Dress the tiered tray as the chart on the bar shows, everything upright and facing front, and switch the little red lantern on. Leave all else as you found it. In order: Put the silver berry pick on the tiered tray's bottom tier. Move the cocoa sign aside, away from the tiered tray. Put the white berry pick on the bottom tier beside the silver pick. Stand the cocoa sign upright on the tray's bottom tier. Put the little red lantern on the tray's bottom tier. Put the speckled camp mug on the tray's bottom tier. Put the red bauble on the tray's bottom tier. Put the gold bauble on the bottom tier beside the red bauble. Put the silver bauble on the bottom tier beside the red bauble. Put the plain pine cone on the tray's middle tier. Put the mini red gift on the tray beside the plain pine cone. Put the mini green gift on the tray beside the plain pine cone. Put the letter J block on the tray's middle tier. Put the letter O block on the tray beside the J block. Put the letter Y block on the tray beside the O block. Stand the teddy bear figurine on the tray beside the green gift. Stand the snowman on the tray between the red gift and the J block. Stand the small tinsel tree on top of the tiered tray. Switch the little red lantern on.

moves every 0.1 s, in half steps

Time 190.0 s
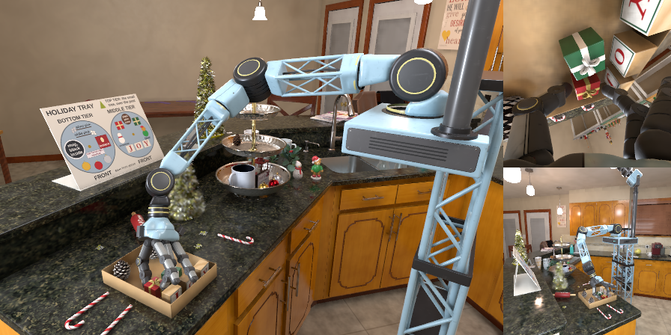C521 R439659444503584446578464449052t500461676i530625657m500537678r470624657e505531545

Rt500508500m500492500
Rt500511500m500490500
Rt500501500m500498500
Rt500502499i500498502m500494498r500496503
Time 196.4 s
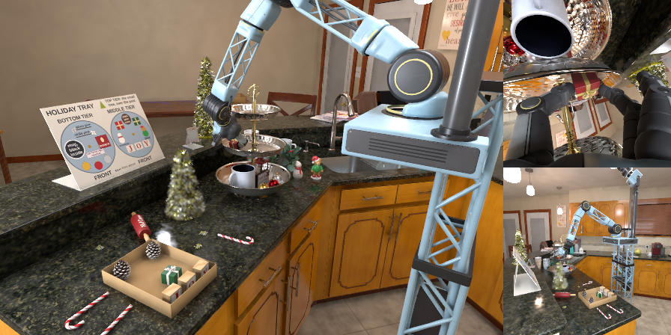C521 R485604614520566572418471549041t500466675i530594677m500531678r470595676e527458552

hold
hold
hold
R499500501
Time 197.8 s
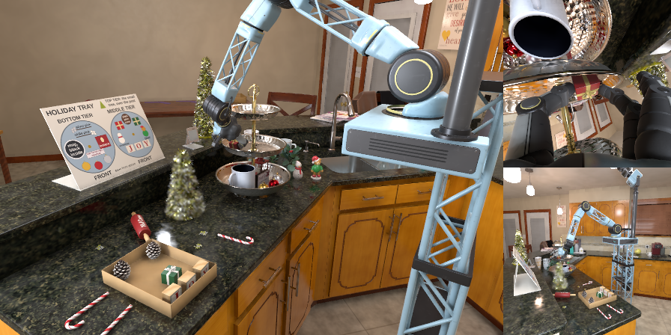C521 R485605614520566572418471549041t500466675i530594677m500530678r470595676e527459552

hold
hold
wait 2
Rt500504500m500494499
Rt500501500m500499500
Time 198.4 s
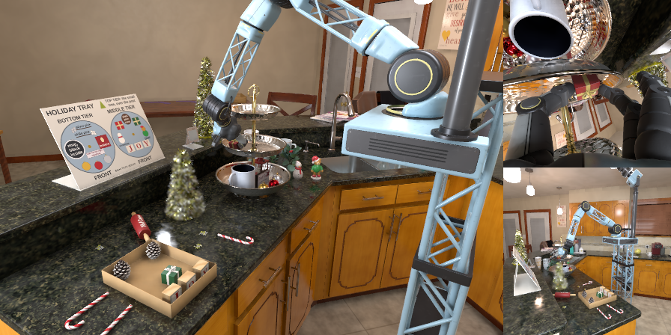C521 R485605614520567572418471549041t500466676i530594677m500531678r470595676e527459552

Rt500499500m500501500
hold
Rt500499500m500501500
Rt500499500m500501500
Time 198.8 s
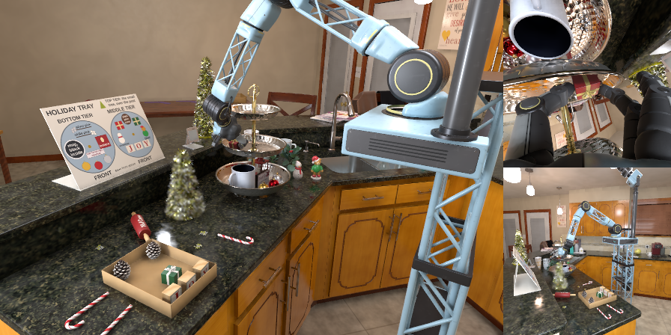C521 R485605614520567572418471549044t500465676i530594677m500532678r470595676e527459552

Rt500495500i500502499m500505500r500502499
Rt500492500i500516491m500508500r500514493
Rt500493500i500517491r500520489
Rt500496500i500516490r500517490
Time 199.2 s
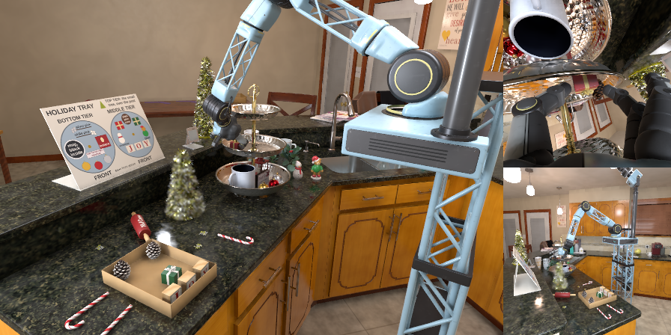C521 R485605614520567572418471549057t500459676i530606670m500539678r470607670e527459552

Ri500516489r500515489
Ri500513490r500511491
Ri500509492r500509493
hold
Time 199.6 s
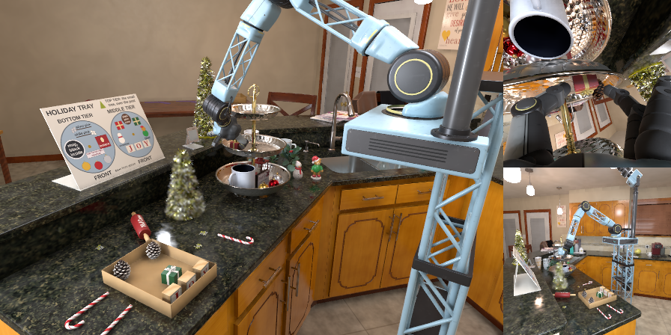C521 R485605614520567572418471549059t500458676i530621660m500540678r470623659e527459552

Ri500505496
Ri500505496
hold
hold
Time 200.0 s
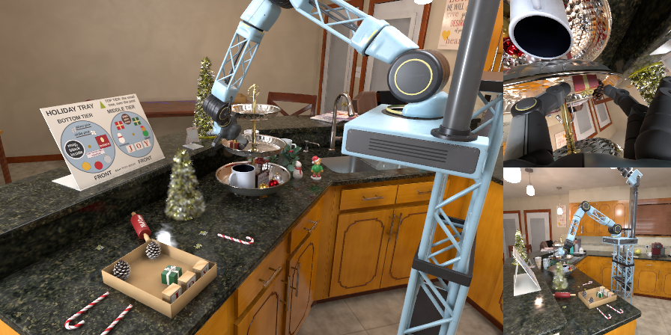C521 R485605614520567572418471549059t500458676i530624658m500540678r470625657e527459552

hold
R501498499
hold
hold
hold
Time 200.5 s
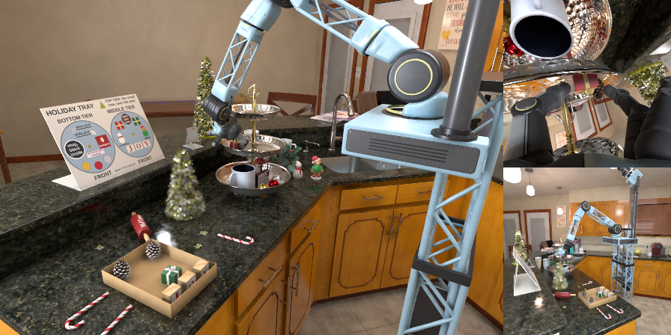C521 R485605614520567572418471549059t500458676i530625657m500540678r470625657e527459552

R498486484506502497500
R496472466510504493500
R494456439508504491500
R495452421505500491500
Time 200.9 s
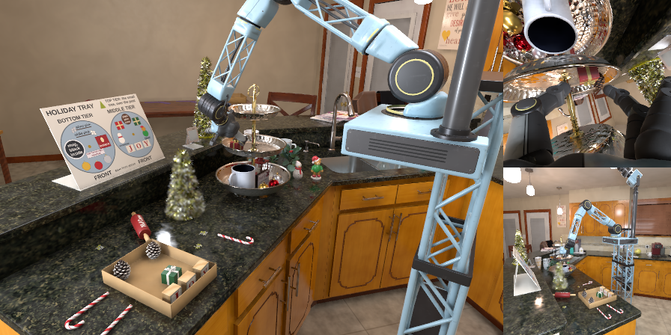C521 R484598606524562575418472549059t500458676i530625657m500540678r470625657e525456547

R498454401501494496500t500501500m500499500
R500464387499490499500t500502500m500498500
R498482374496484502500t500501500m500499500
R495502366494480503500t500504499i500499501m500494499r500499501
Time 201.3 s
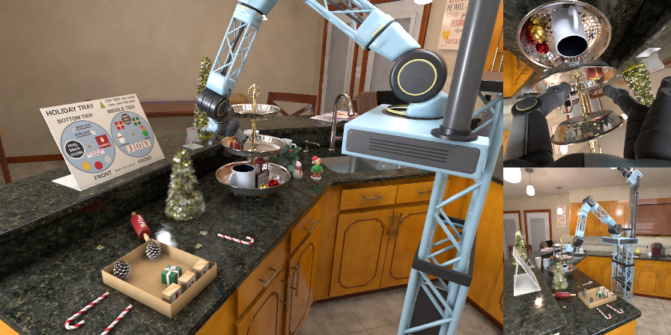C521 R484593582516563576413472541057t500459676i530625657m500539678r470625657e526447536

R494520364493474504500t500501500i500500499m500499500r500500499
R490534363492470506500t500501500m500498500
R485542367492464506500t500504499i500499501m500494499r500499501
R481546369489458506500t500501500i500503497m500499500r500503497
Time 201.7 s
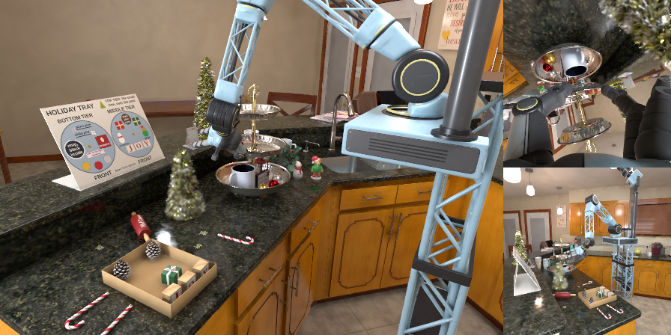C521 R481600554496567574407471521050t500461675i530621660m500534677r470621661e522446524

R477548370487452505500i500504497m500501500r500504497
R474548373487448502500i500504496m500503501r500504496
R471548373489444500500i500503497e475522474
R469546376487440499500r500502498
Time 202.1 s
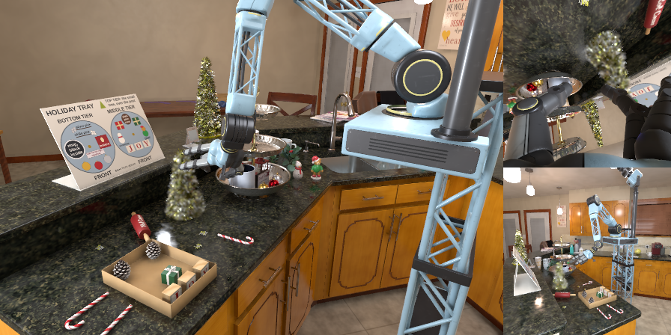C521 R474610527469572562405470488052t500461675i530624657m500537678r470624657e517449516

R469544379487440496500
R467540381489440495500
R463540379490440496500e480528489
R462542381490438496500e479532496
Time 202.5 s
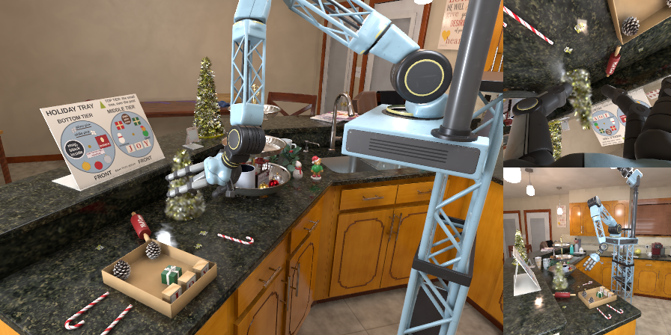C521 R467619502451578539417472452053t500461675i530625657m500537678r470625657e512454511

R460548385490438493500e476540496
R456552387493440493500e473546496
R451564392493444493500
R448574398493448493500
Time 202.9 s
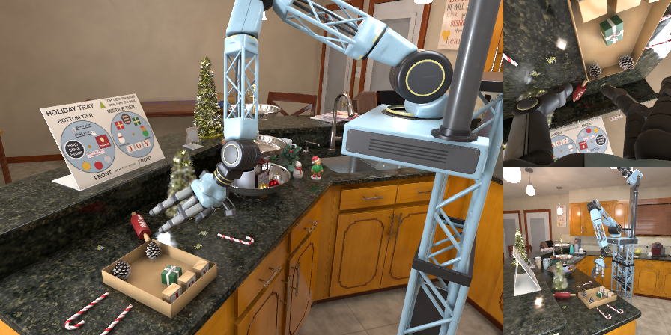C521 R458631478444582514442473423053t500461675i530625657m500537678r470625657e506464508

R448578412494454494500
R453576428496460496500e466578501
R463566449496472499500
R472550468496482499500
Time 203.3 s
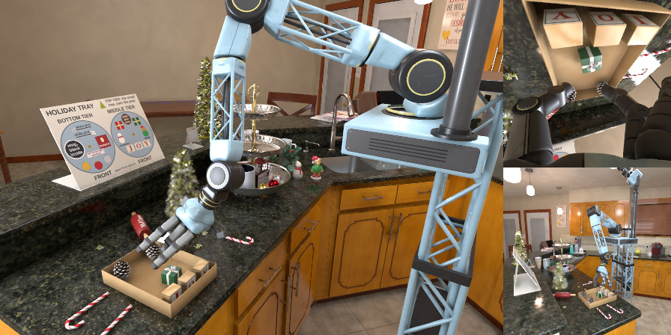C521 R449646463446584498461473412053t500461675i530625657m500537678r470625657e499478505

R486528486497490500500
hold
R500500503
hold
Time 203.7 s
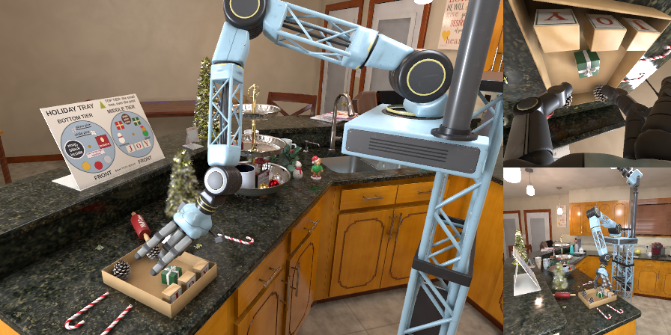C521 R448648462446584496464472411053t500461675i530625657m500537678r470625657e498482506

hold
hold
R494518494503498500500
R488536489508496500500
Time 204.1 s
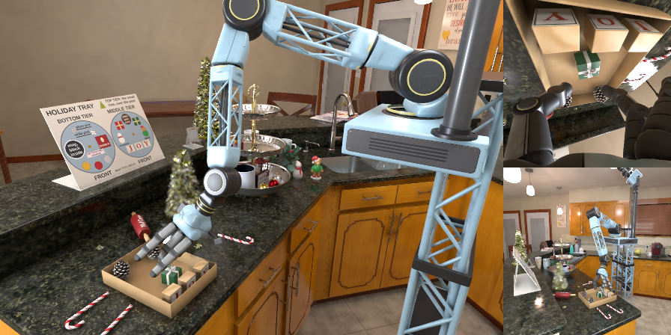C521 R448649462446584496464473411053t500461675i530625657m500537678r470625657e498483505

R487544485
R491538486
R500530494e491532492
R501522496501500501500e494524494
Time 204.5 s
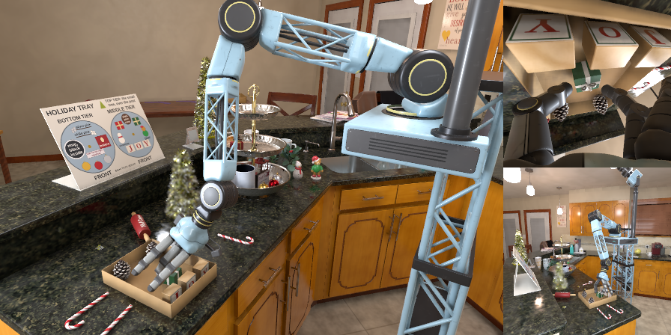C521 R446658459446584498465476410053t500461675i530625657m500537678r470625657e495490499

R501514496e497512497
Re499504499
hold
Rt500501501m500498500
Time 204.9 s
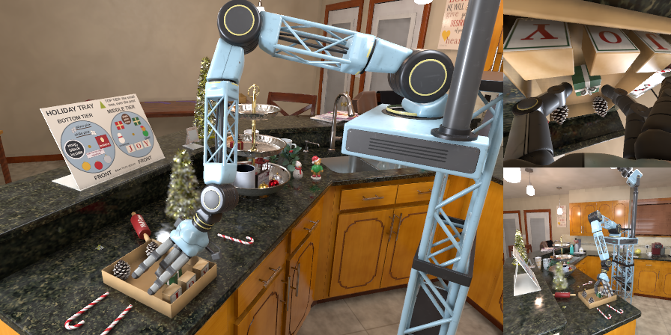C521 R446659459445584499465476409052t500461675i530625657m500537678r470625657e495492498

Rt500505501m500495500
Rt500508500m500491500
Rt500511500m500489500
Rt500502499i500499501m500497499r500499501
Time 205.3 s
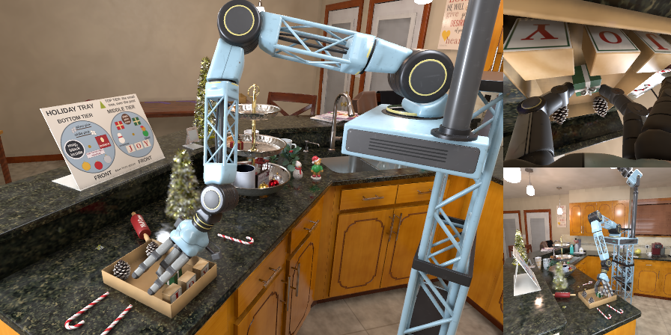C521 R446659459445584499465476409042t500466676i530625657m500531679r470625657e495492499

Rt500504499i500496504m500494498r500496504
Rt500506498i500493506m500489496r500493506
Rt500507498i500493506m500488497r500493506
Rt500509498i500492506m500488497r500492506
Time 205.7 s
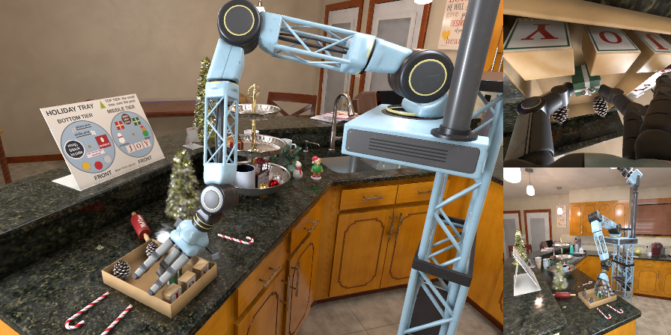C521 R446659459445584499465476409040t500466676i530618662m500530678r470618662e495492499

Ri500492506r500492506
R501496501i500492506r500492506
R500484506i500492505r500492505
R497472511499500499500i500492505r500492505
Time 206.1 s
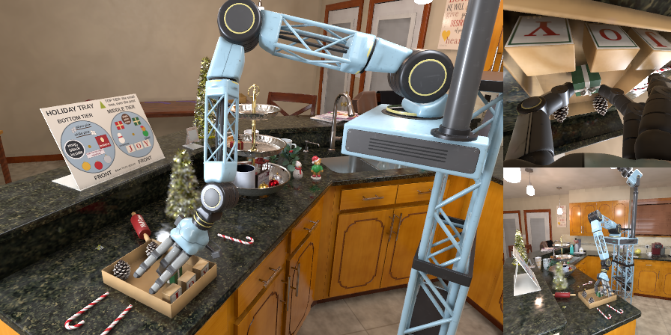C521 R446657459445584499465476409040t500467676i530608670m500530678r470608670e495491499

R499462516i500493504r500493504
R503460517500498500500i500492504r500492504
R503472511
R503490506500500500500i500494503r500494503
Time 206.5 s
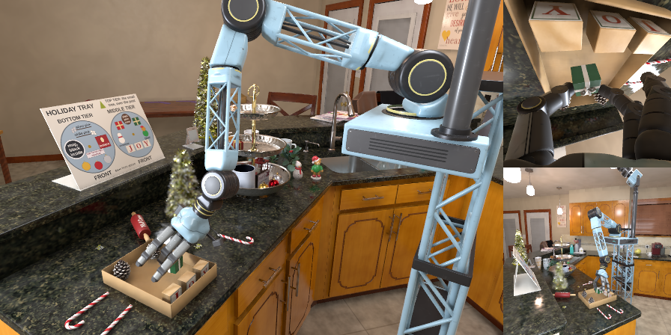C521 R446650462446584498466476409040t500467676i530600674m500530678r470600674e497484501

Ri500494503r500494503e500502508
hold
hold
R512476514500498500500
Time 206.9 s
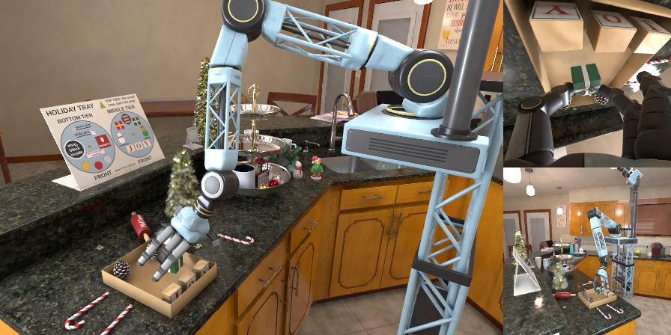C521 R446650462446584498466476409040t500467676i530595676m500530678r470595676e497484502

R526454530501494501500
R545430551501490501500
R562420565500486500500e547420578
R574416573500482500500e559416598
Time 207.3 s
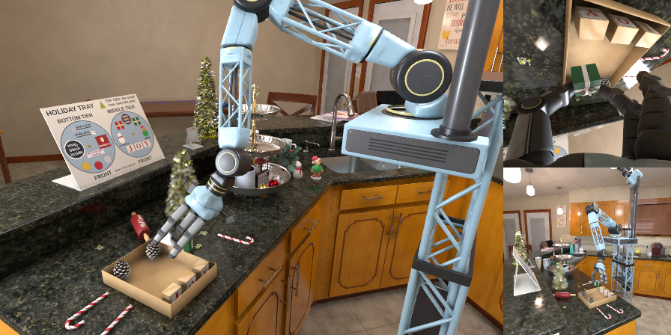C521 R456636473445584494473476407040t500467676i530595677m500530678r470595676e504471512

R581420580500480500500e566418599
R584430583499478501500e567418575
R584440583497478500500e565422548
R583454581497478500500e559434537
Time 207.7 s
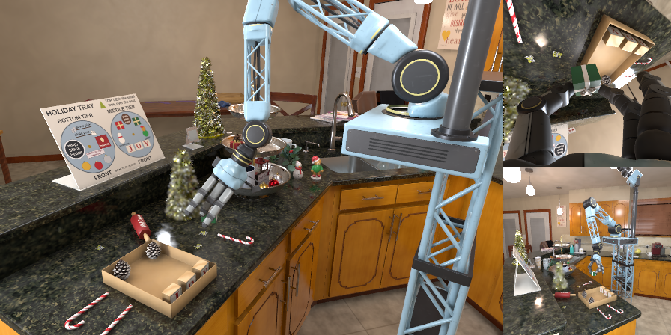C521 R473622489446583485488475404040t500467676i530595677m500530678r470595676e517454527

R578464580497480500500e553446537
R577474582497480500500e549460538
R576480580497480500500e543470539
R575484577497480500500e541478544
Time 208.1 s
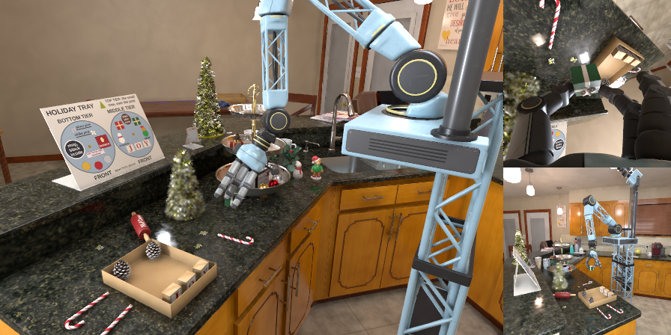C521 R489616505448582476502473404040t500467676i530595677m500530678r470595677e527445535

R574488579496480502500e541488556
R580494584494482503500e551496577
R586496590496482504500e565504595
R591496595499482507500
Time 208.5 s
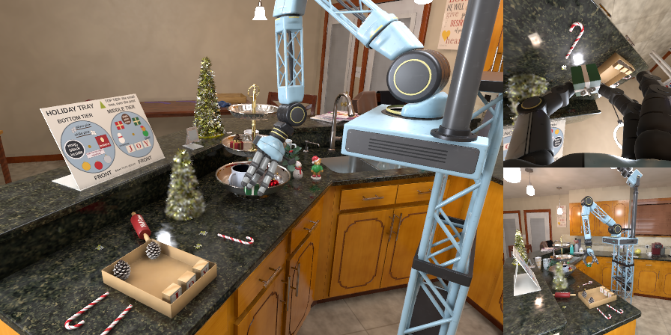C521 R506614522450580467516471406040t500467676i530595677m500530678r470595677e538444549

R600496598499482510500
R606496598499486513500
R608494595500490514500
R608492592505492515500
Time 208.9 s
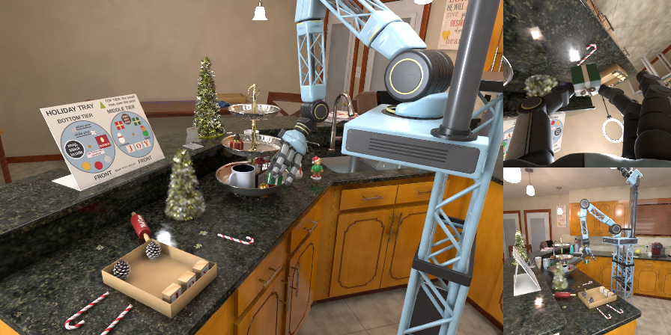C521 R524613539446576463526473407040t500467676i530595677m500530678r470595677e554445568

R610488591506494517500
R607484591506496520500
R606482595508498521500
R600480601508496521500
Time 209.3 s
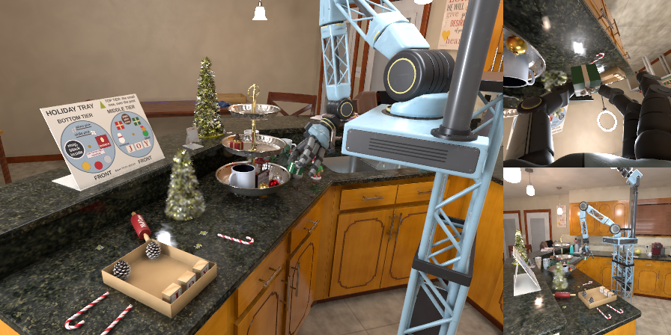C521 R549609561436569465533483407040t500467676i530595677m500530678r470595677e573447581

R592480604506494520500
R583478610502492518500
R572476618500488517500
R561474627500484514500
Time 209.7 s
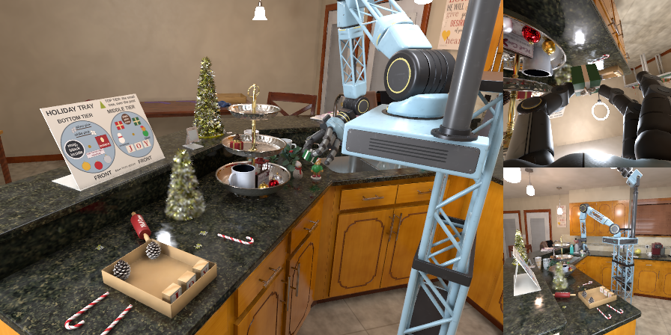C521 R565603584431561461541490410040t500467676i530595677m500530678r470595677e589450589

R546474632499480513500
R525472634499476510500
R503470636499474507500
R482468632500472503500
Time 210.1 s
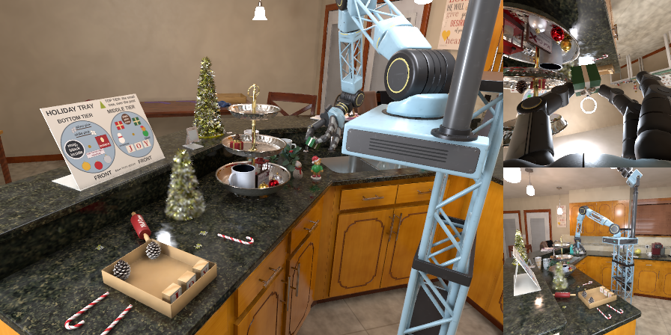C521 R571598607434557450555491417040t500467676i530595677m500530678r470595677e593456594

R462466624500470500500
R438464615501472501500
R419466602503472503500
R403468590504474504500
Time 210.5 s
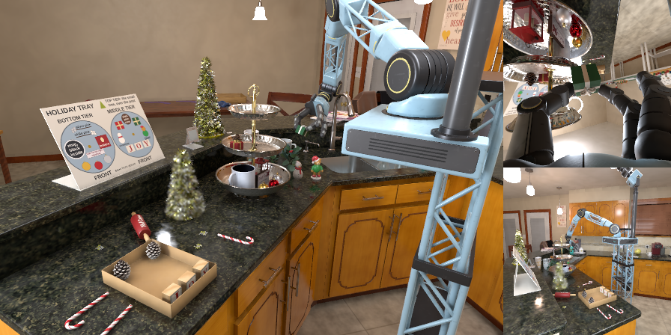C521 R562591631446557438571491431040t500467676i530595677m500530678r470595677e587466598

R386474576506478506500
R373480561504482510500
R364488547505486513500
R366502533502490513500
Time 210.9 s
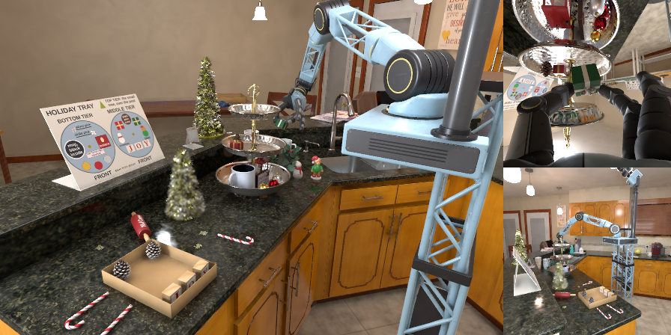C521 R535587645454556431582498443040t500467676i530595677m500530678r470595677e578477600

R372514519499492513500
R384526509499496513500
R394534501499498510500
R409538494499500504500
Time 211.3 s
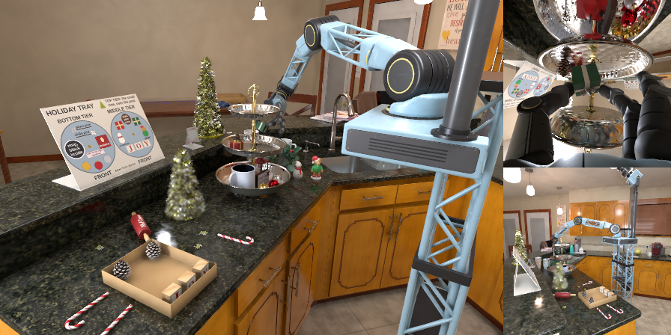C521 R514592647454553428585501447040t500467676i530595677m500530678r470595677e570492602

R419540486499500499500
R430538481503500494500
R443536476507498487500
R461528474511500483500
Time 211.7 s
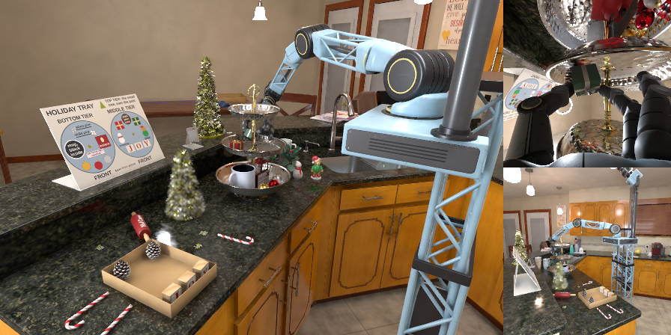C521 R501600643459557429585497448040t500467676i530595677m500530678r470595677e561500600

R477518478512502481500
R491508489
R497502497504500496500
hold
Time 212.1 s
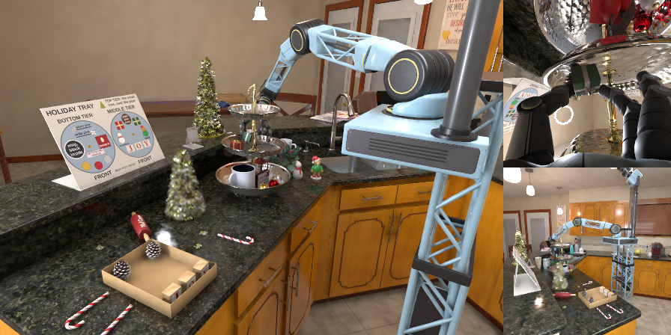C521 R500602641463563432585493447040t500467676i530595677m500530678r470595677e556496596

hold
hold
hold
R499500499
